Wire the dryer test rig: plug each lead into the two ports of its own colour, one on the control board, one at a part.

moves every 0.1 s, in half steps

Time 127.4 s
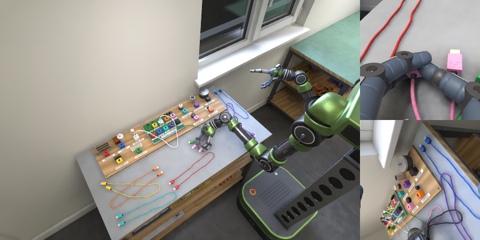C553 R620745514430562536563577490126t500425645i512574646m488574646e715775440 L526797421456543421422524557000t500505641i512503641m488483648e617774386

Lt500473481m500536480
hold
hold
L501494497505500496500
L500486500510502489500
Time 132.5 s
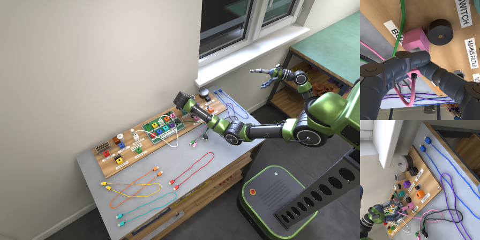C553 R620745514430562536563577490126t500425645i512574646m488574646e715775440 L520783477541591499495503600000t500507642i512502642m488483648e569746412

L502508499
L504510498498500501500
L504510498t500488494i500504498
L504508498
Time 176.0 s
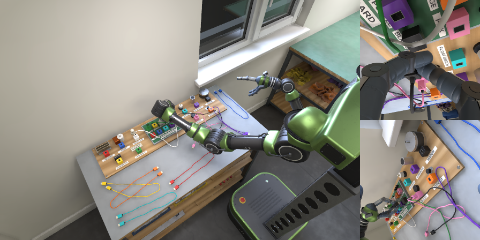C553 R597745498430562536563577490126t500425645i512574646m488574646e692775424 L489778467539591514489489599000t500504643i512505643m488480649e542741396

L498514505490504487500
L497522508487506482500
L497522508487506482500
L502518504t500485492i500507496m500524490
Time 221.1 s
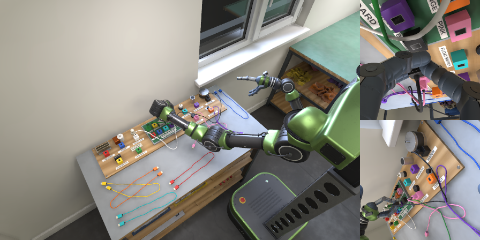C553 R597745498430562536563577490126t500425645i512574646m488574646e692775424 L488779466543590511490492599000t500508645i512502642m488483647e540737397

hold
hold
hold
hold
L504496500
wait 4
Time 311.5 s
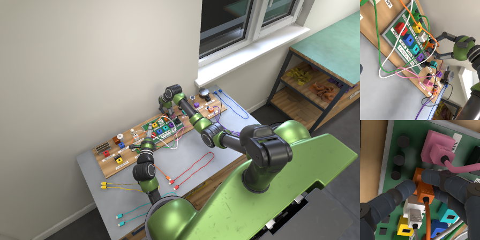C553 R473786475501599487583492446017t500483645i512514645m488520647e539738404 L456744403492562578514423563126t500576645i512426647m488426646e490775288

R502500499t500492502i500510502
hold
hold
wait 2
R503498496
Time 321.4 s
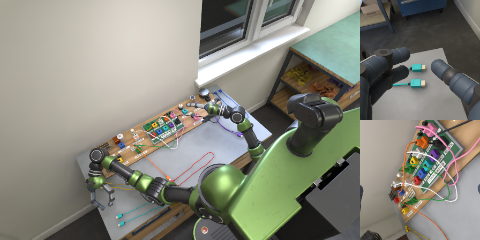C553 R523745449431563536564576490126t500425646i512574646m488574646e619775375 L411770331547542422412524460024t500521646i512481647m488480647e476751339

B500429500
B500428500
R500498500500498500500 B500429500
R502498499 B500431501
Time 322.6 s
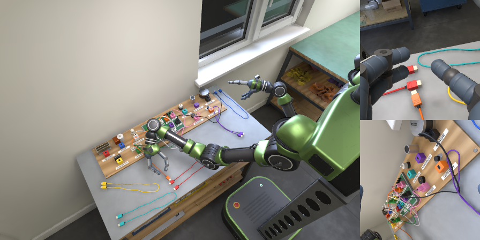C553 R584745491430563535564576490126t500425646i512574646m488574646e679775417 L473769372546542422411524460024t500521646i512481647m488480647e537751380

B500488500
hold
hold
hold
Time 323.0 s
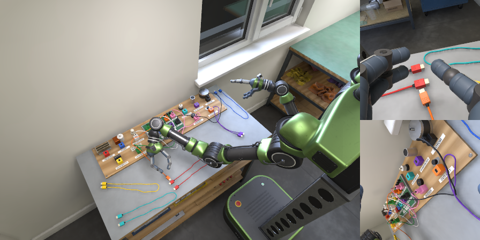C553 R586744492430563535564576490126t500425646i512574646m488574646e682775419 L475770374547542422412524460024t500521646i512481647m488480647e540751382

hold
hold
hold
L505526502500496500500
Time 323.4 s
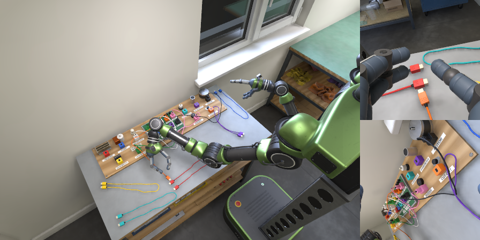C553 R586744492431563535564576490126t500425646i512574646m488574646e682775419 L475770374547542422412524460024t500521646i512481647m488480647e540751382

L505554502500494500500
L507576501500490500500
L507582501500490500500
L510584502501490502500
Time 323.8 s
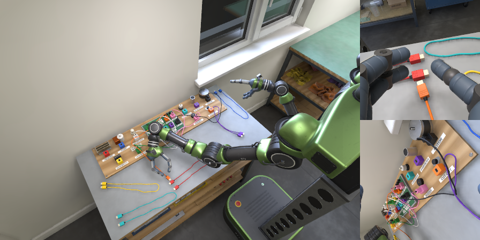C553 R586745492431563535564576490126t500425646i512574646m488574646e682775419 L475781374550542424414524456024t500521646i512481647m488480647e538750382

L510580502501490502500
L508568503
L504552500
L503536501
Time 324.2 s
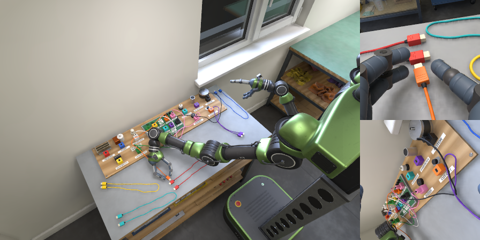C553 R586744492431563535564576490126t500425646i512574646m488574646e682775419 L476793375554542427416524452024t500521646i512481647m488480647e536747383

L502524499
L502514499
L502508499
hold
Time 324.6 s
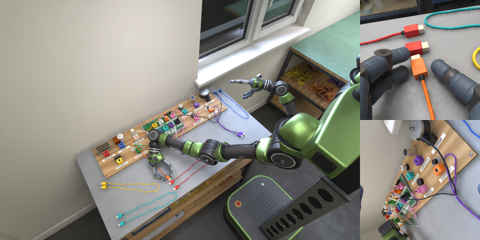C553 R586744492431563535564576490126t500425646i512574646m488574646e682775419 L476797375554542427416524452023t500521646i512481647m488480647e535746384

hold
hold
Lt500496500i500504500m500504500
Lt500495500i500505500m500505500
Lt500495500i500505500
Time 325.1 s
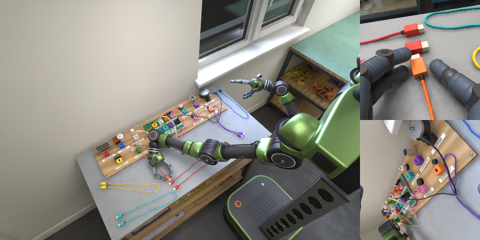C553 R586745492431563535564576490126t500425646i512574646m488574646e682775419 L476797375553542427416524452019t500518646i512483647m488481647e535746384

Lt500495500i500505500m500506500
Lt500495500i500505500m500507499
Lt500495500i500505500m500507499
Lt500495500i500505500m500508499
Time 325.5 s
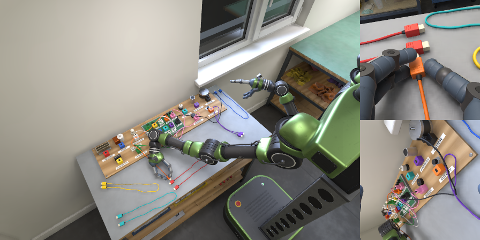C553 R586745492430563535564576490126t500425646i512574646m488574646e682775419 L476797375554542427416524452010t500513646i512489647m488482648e535746384

Lt500495500i500505500m500508499
Lt500500499i500506500m500504499
Lt500493496i500505497m500510496
Lt500478487i500515491m500522490
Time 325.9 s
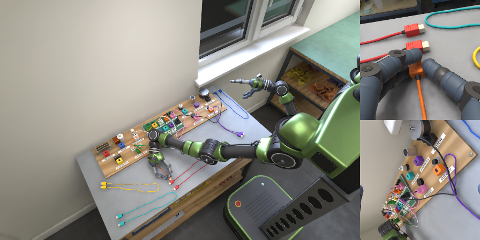C553 R586744492430563535564576490126t500425646i512574646m488574646e682775419 L476797375554542427416524452005t500510645i512495646m488482648e535746384

Lt500467478i500524485m500533483
Lt500468477i500523485m500537480
Lt500471479i500520487m500538478
Lt500472481i500518488m500539478
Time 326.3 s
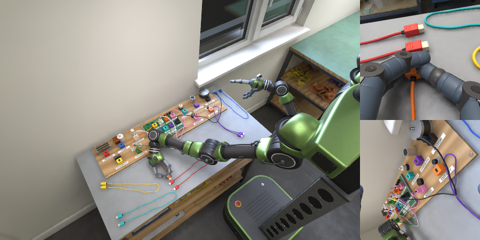C553 R586744492430563535564576490126t500425646i512574646m488574646e682775419 L476797375554542427416524452000t500504641i512502642m488481648e535746384

hold
hold
L503498507504504505500
L504492518507506510500
L507484534513512518500
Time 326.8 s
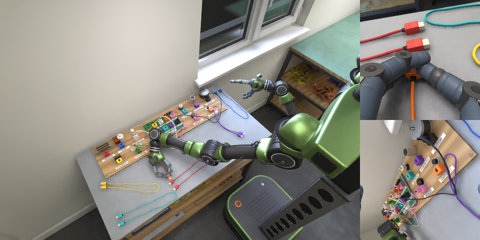C553 R586744492431563535564576490126t500425646i512574646m488574646e682775419 L476796376551546427414522454000t500504641i512502642m488482648e536747384

L512476543517516523500t500473482
L518470547521520526500t500477486i500514491m500536480
L526468545522522527500t500482491i500510494m500532484
L529468544521524530500t500487495i500506497m500528487
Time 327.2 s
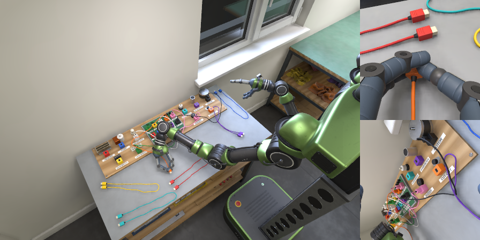C553 R586744492431563535564576490126t500425646i512574646m488574646e682775419 L479792384534561429407513467000t500505642i512502642m488482648e547756383

L532470540521524530500t500491497i500503499m500524489
L533472537521524530500
L534474535520526528500t500486494i500505497m500525489
L533478533520526528500t500488494i500504497m500522490
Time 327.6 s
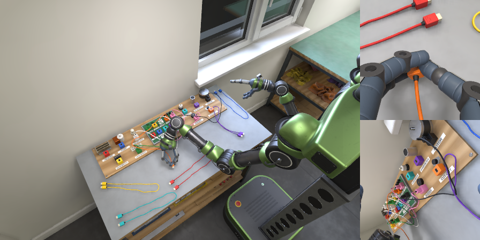C553 R586744492431563535564576490126t500425646i512574646m488574646e682775419 L483788391511574434402500483000t500507644i512501643m488483648e559764379

L532480531520526528500
L532482531520526528500m500523490
L531484532520526528500
L529486533518528529500
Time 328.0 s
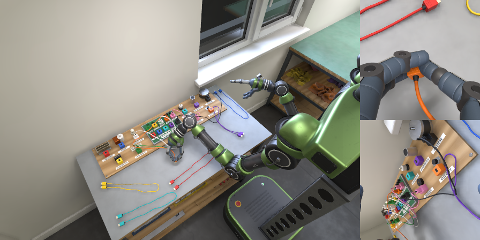C553 R586744492431563535564576490126t500425646i512574646m488574646e682775419 L488786397489581443401484497000t500507644i512501642m488483648e570769374

L529486533518528529500
L529488533518528529500
L529488533520528528500
L527490534520528528500
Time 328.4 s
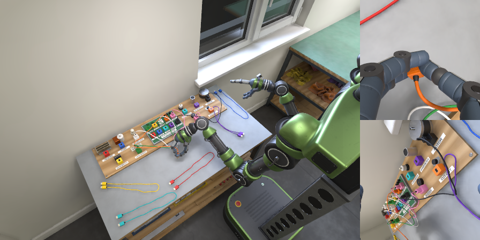C553 R586744492430563535564576490126t500425646i512574646m488574646e682775419 L492784403466583456406467510000t500507644i512501642m488483648e580773367

L526490532519526526500
L520492524513518518500
L510496513507510510500
hold
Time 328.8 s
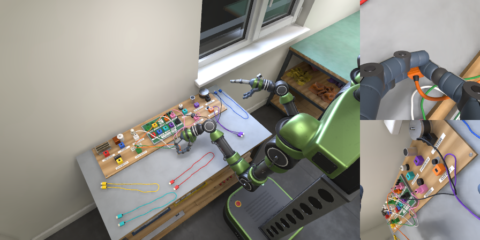C553 R586744492430563535564576490126t500425646i512574646m488574646e682775419 L494783407454582466411457517000t500507644i512501642m488483648e587775361

L502500499
hold
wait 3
L501498497
Lt500489495m500523489
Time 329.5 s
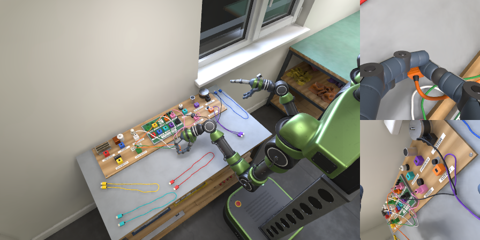C553 R586744492430563535564576490126t500425646i512574646m488574646e682775419 L494783407453582466411457517000t500507644i512501642m488483648e587775361

hold
hold
L494490496503502505500
L487478495504504514500
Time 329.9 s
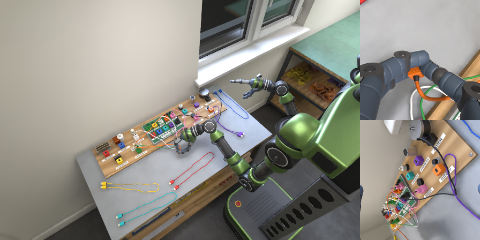C553 R586745492430563535564576490126t500425646i512574646m488574646e682775419 L494782407452581467412455517000t500507644i512501642m488483647e587775360

L477460493507506523500
L470444492508506531500
L465432492511508537500
L464424490510510540500
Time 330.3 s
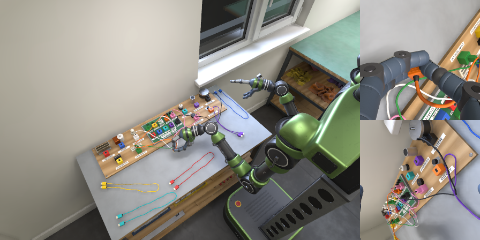C553 R586744492430563535564576490126t500425646i512574646m488574646e682775419 L488773406437573473422440518000t500507644i512501642m488483647e589775358

L464420490511512541500
L466414489511512541500
L466412489513512541500
L466410489513514541500
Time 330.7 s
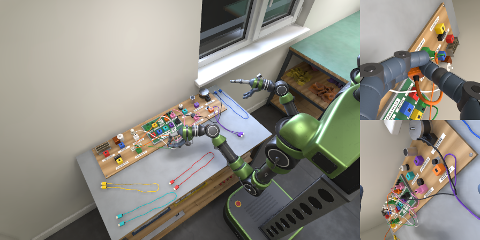C553 R586744492430563535564576490126t500425646i512574646m488574646e682775419 L481758405420558482440422518000t500507644i512501642m488483647e591775355

L466408489513514542500
L466408489513516541500t500487494i500506497m500525488
L468406489514518540500t500483491i500509495m500528486
L468404489513520538500t500483492
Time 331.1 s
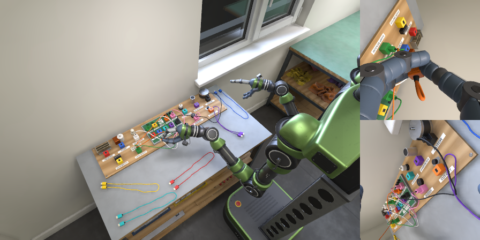C553 R586745492430563535564576490126t500425646i512574646m488574646e682775419 L475742404408539494461409516000t500507644i512502642m488483647e592775354

L468404489513520538500t500488495i500505498m500525489
L467402491513522538500t500485493i500506497m500526487
L467402491514524535500t500481490i500509495m500529485
L468402493512528534500t500477488i500512493m500532483
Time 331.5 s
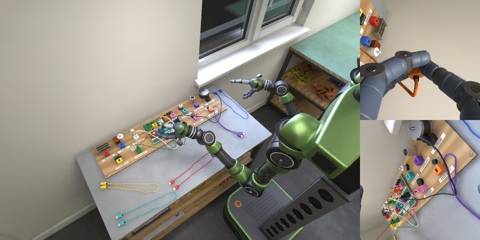C553 R586745492430563535564576490126t500425646i512574646m488574646e682775419 L469726403402518509483402512000t500507644i512502642m488483647e590775355

L472402493511530532500t500475485i500514491m500535481
L475404494508532531500t500472482i500516489m500538478
L482406495507534528500t500471480i500517488m500539476
L488410499505536524500t500471481
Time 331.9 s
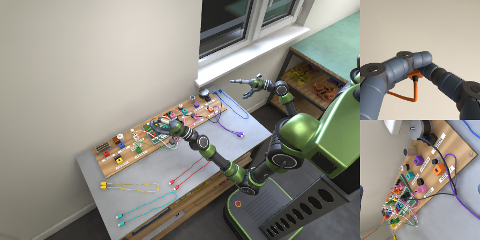C553 R586744492430563535564576490126t500425646i512574646m488574646e682775419 L464710403404500528502400508000t500506643i512504641m488483647e584775356

L496414502502538523500
L504420505500540520500t500474484i500514491m500538478
L518428509497542517500t500479488i500510493m500534481
L528438513494542512500t500484492i500506496m500530484
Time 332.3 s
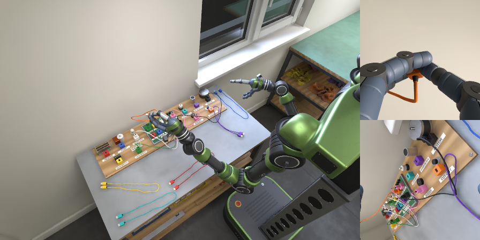C553 R586745492431563535564576490126t500425646i512574646m488574646e682775419 L465697404414490550515401507000t500506643i512504641m488483647e576773357

L543450520490542507500t500490496i500502498m500526487
L548460522489540501500t500491497i500502499m500525488
L539476517491530500500t500490496
hold
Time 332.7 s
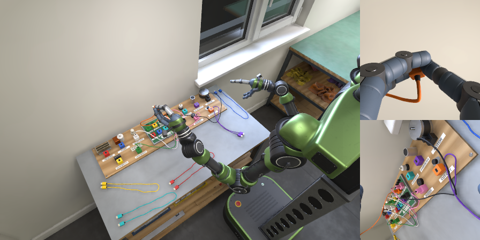C553 R586744492430563535564576490126t500425646i512574646m488574646e682775419 L472691408426492567518402509000t500508645i512503642m488484647e571772356

L510496502t500487494m500523489
hold
hold
hold
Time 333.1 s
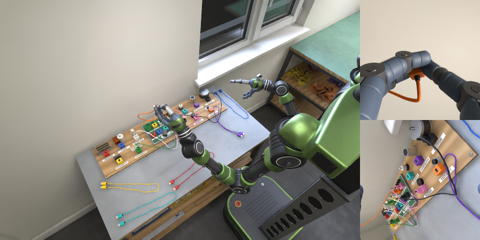C553 R586745492431563535564576490126t500425646i512574646m488574646e682775419 L473690408427493568518402509000t500508645i512503642m488484647e570772356

hold
hold
hold
hold
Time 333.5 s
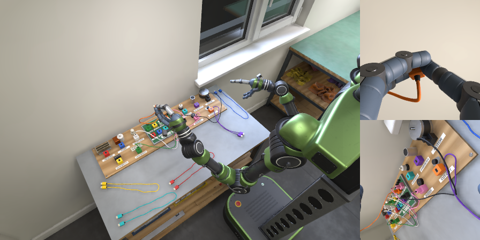C553 R586744492431563535564576490126t500425646i512574646m488574646e682775419 L472690408427492568518402509000t500508645i512503642m488484647e570772356

hold
hold
hold
hold
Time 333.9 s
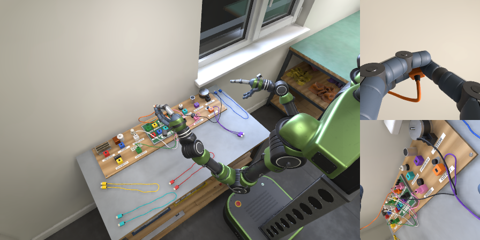C553 R586744492431563535564576490126t500425646i512574646m488574646e682775419 L472690408427492568518402509000t500508645i512503642m488484647e570772356

hold
hold
hold
hold
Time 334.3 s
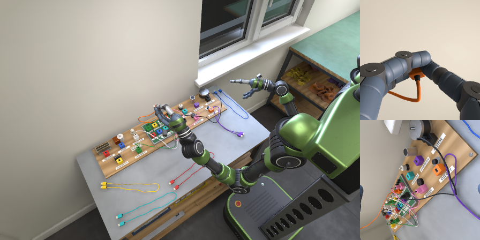C553 R586744492431563535564576490126t500425646i512574646m488574646e682775419 L472690408427492568518402509000t500508645i512503642m488484647e570772356

hold
L514500507499506498500
L528502513496514497500
L550506521493524494500
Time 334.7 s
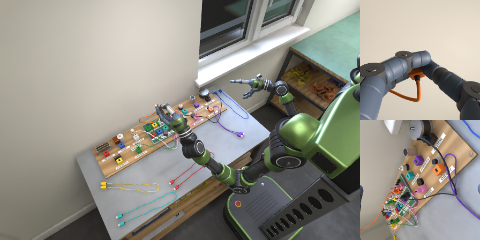C553 R586745492431563535564576490126t500425646i512574646m488574646e682775419 L475691410430494571517402509000t500508645i512503642m488484647e571772356

L566510527488532493500
L577512532486538489500
L582514534483540488500
L583514536482542486500
